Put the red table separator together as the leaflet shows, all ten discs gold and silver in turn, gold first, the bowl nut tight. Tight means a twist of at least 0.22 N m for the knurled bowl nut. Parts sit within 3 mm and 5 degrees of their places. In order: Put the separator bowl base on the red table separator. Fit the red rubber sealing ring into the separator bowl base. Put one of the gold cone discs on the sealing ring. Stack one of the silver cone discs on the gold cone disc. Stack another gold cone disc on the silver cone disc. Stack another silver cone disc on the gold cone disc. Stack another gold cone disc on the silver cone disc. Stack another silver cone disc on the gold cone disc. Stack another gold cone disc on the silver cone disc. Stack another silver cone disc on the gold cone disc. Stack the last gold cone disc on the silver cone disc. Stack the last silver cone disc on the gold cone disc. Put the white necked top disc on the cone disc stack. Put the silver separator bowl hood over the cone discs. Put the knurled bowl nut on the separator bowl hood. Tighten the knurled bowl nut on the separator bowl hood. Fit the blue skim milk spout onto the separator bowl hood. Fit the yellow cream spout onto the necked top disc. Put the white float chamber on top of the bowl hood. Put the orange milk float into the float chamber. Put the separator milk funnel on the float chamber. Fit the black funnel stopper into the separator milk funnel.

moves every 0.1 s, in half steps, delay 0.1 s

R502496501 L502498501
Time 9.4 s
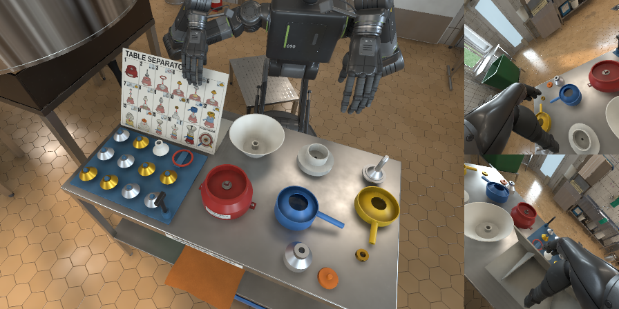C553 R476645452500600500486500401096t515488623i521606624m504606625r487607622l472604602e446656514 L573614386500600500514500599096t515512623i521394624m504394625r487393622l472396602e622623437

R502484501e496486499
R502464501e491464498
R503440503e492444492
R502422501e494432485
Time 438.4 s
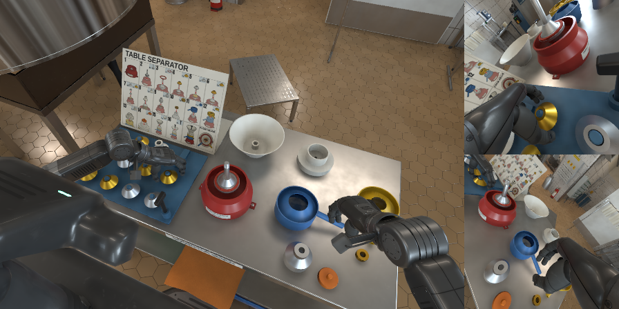C553 R565655312500600501488499599026t515526624i524567625m507567625r490541566l479540559e582611212 L448697378500600499407500463069t515495625i523411626m506412626r490460566l479461560e358658334

Lt500497500i500504500m500504500
Lt500497500i500504500
Lt500497500i500504500
Lt500497500
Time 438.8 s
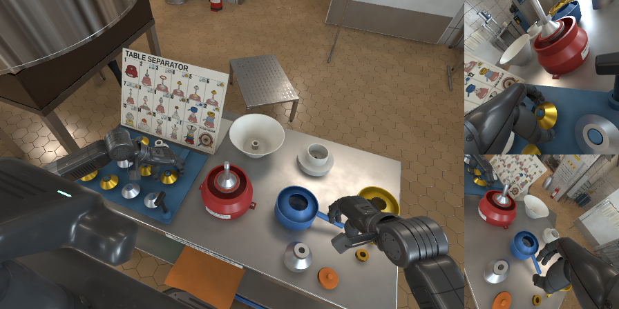C553 R565655312500600501488499599026t515526624i524567625m507567625r490541566l479540559e582611212 L448697378500600500407500462060t515492625i523416626m506418626r490460566l479461560e357658334

Li500500499m500502500l500500499
Lt500498500i500500499r500500498l500500498
Lt500500499m500501500r500500499l501500500
Lt500498499i500502500m500501499r500500499l501500499
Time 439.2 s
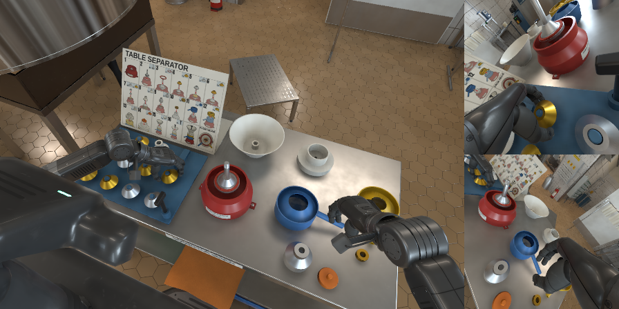C553 R565655312500600501488499599026t515526624i524567625m507567625r490541566l479540559e582611212 L448697378500600499407500462055t515489625i523418625m506419626r490460566l478461559e357658334

Lt500499500i500501501m500499500r500500501l500500501
Lm500499500
hold
hold
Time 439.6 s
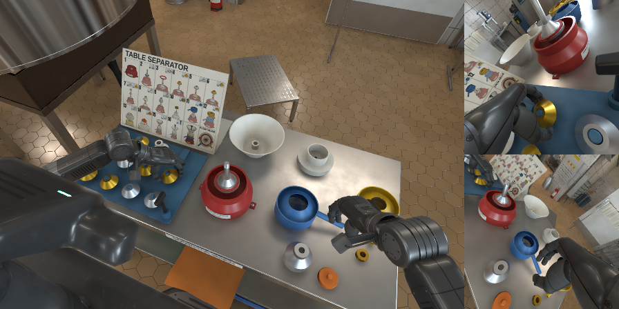C553 R565655312500600501488499599026t515526624i524567625m507567625r490541566l479540559e582611212 L448697378500600499407500462054t515488624i523419626m506419625r490460566l479461559e357658334

Lt500505500i500494500m500494500
Lt500507500i500492500m500492500
hold
hold
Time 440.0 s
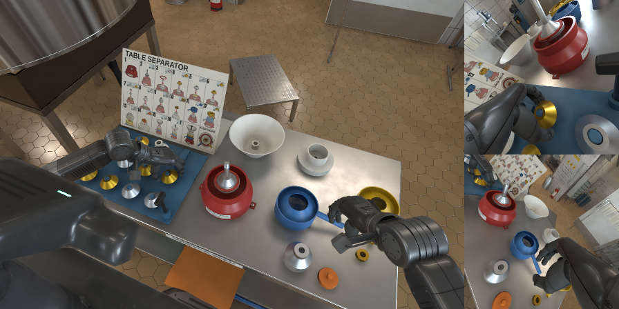C553 R565655312500600501488499599026t515526624i524567625m507567625r490541566l479540559e582611212 L448697378500600499407500462063t515492624i523414626m506414626r490460566l478461560e357658334

hold
Lt500501500
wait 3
L498478501
L498458501
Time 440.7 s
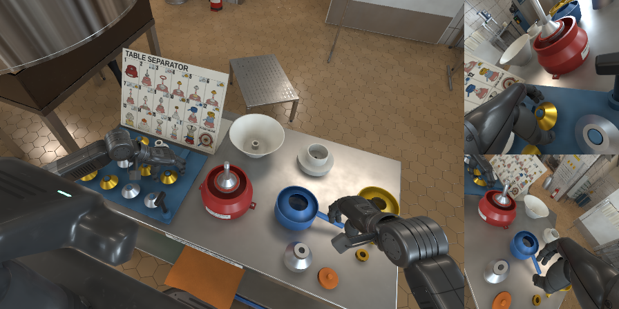C553 R565655312500600501488499599026t515526624i524567625m507567625r490541566l479540559e582611212 L448697377500600499407500463069t515495624i523411626m506411625r490460566l478461560e357658334

L500450500
L500458500
L500472500
hold
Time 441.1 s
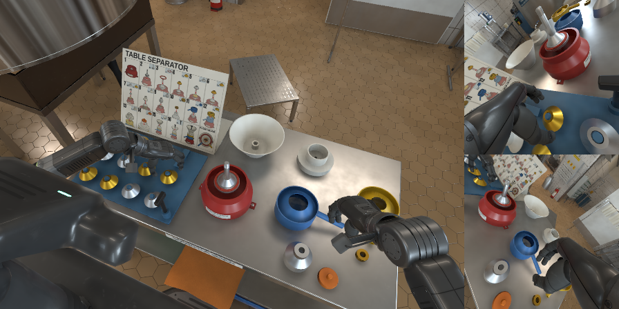C553 R565655312500600501488499599026t515526624i524567625m507567625r490541566l479540559e582611212 L448688378500600500407500462069t515495624i523411626m506411625r490460566l478461560e357655336

hold
hold
L498512501
L498526501
L498534501502500499500
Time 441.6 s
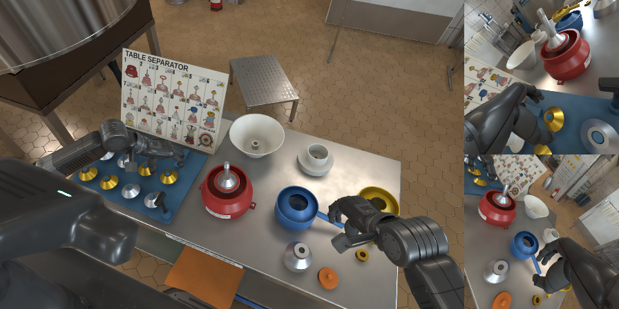C553 R565655312500600501488499599026t515526624i524567625m507567625r490541566l479540559e582611212 L448688378500600500407500462069t515495624i523411626m506411625r490460566l478461560e357655336

L498536501
L500532500
L500526500
hold
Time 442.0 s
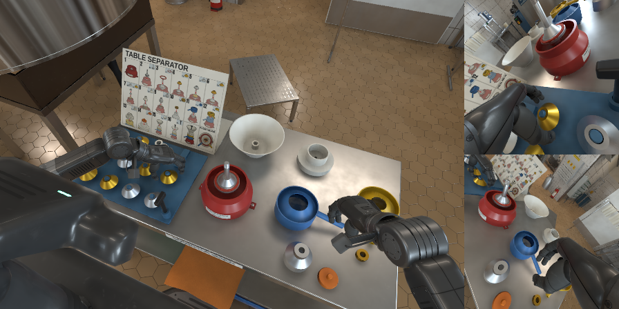C553 R565655312500600501488499599026t515526624i524567625m507567625r490541566l479540559e582611212 L448695378501600500407501462069t515495624i523411626m506411625r490460566l478461560e357658334

hold
hold
L499500498t500495500i500503500m500505500
hold
Lt500495500i500503500m500505500
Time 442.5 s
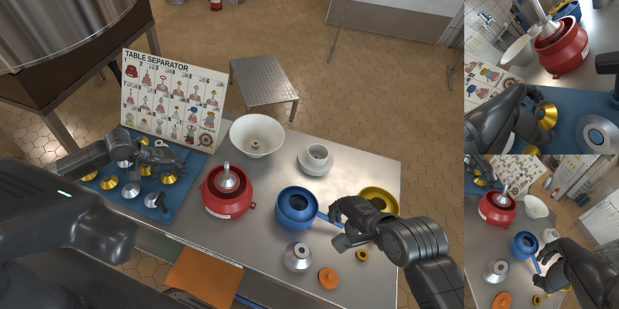C553 R565655312500600501488499599026t515526624i524567625m507567625r490541566l479540559e582611212 L448697378501600500407501462067t515494624i523412626m506412625r490460566l478461560e357658333

Lt500496500i500504500m500504500
hold
Li500504500
Lt500498500i500500499m500502500r500500499l501500499
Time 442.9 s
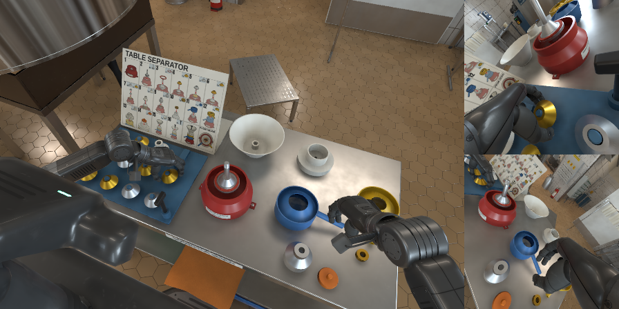C553 R565655312500600501488499599026t515526624i524567625m507567625r490541566l479540559e582611212 L448697378501600500407501462056t515489624i523417626m506418626r490460566l478461560e357658333

Lt500499500i500501500m501500500r499500500l501500500
Lr500500501
Lm500499500r500500501
Lt500504500i500497500m500495500
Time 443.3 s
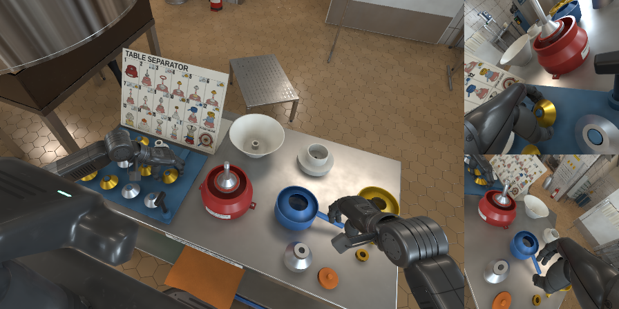C553 R565655312500600501488499599026t515526624i524567625m507567625r490541566l479540559e582611212 L448697378501600500407501462054t515488624i523418626m507419626r490460566l479461560e357658333

Lt500507500i500493500m500492500
hold
hold
Lt500502500
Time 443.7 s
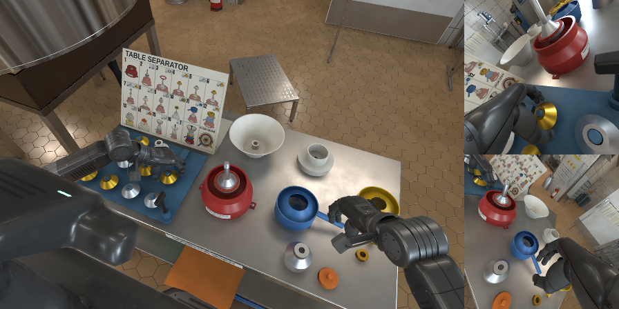C553 R565655312500600501488499599026t515526624i524567625m507567625r490541566l479540559e582611212 L448697378501600500407501462066t515493625i523412626m507412626r490460566l479461560e357658333

hold
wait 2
L497478499
L498456501
L499450503
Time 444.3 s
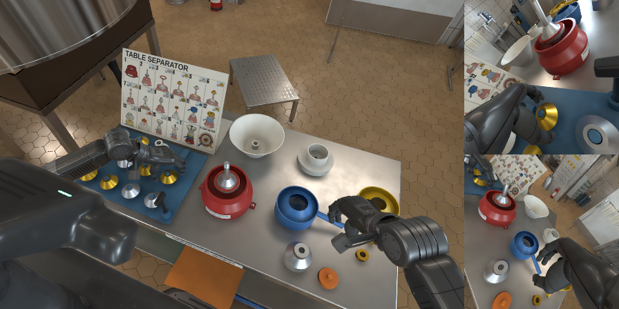C553 R565655312500600501488499599026t515526624i524567625m507567625r490541566l479540559e582611212 L448694377501600500407501462069t515495624i523411626m507411625r490460566l479461560e357658334

L500456500
L498474501
hold
hold
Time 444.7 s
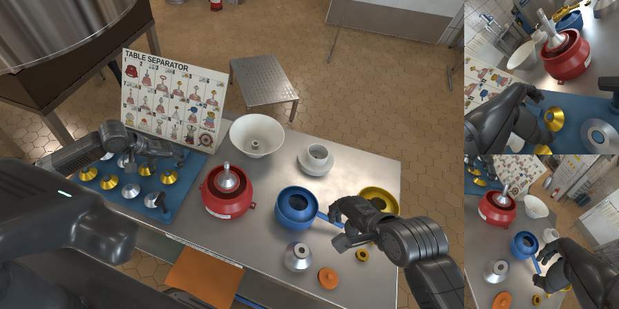C553 R565655312500600501488499599026t515526624i524567625m507567625r490541566l479540559e582611212 L448687378501600500407501462069t515495624i523411626m507411625r490460566l479461560e357655336

hold
hold
L500512500
L500524500
L499534498
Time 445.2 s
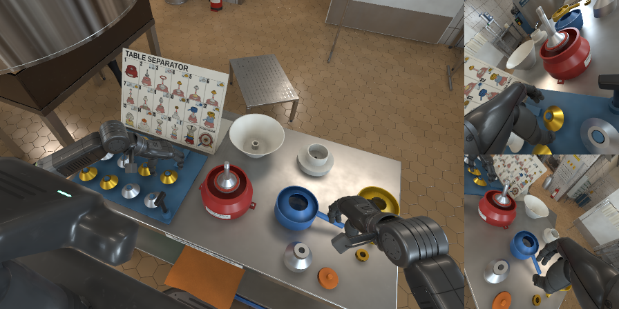C553 R565655312500600501488499599026t515526624i524567625m507567625r490541566l479540559e582611212 L448689378501600500407501463069t515495624i523411626m507411625r490460566l479461560e357655336

L499534498499502503500
L502530499
L502524499500500500500
L500514500
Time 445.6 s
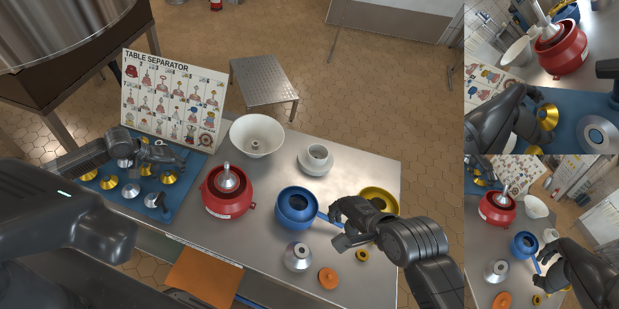C553 R565655312500600501488499599026t515526624i524567625m507567625r490541566l479540559e582611212 L448696378499600500407499463069t515495624i523411626m507411625r490460566l479461560e358658334

L498504501
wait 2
Lt500497500i500501500m500503500
Lt500495500i500504500m500505500
L498498501
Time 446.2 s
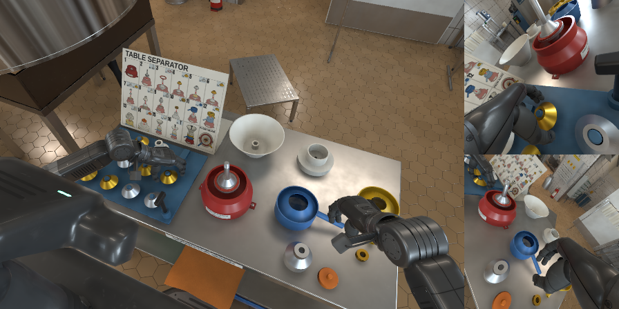C553 R565655312500600501488499599026t515526624i524567625m507567625r490541566l479540559e582611212 L448697378500600500407500463067t515494624i523412626m507413626r490460566l479461560e358658334

Lt500496500i500504500m500505500
Lt500496500i500504500
Lt500498500i500501500m500502500r500500499
Lt500497500i500501500m500501500r500500498l500500498
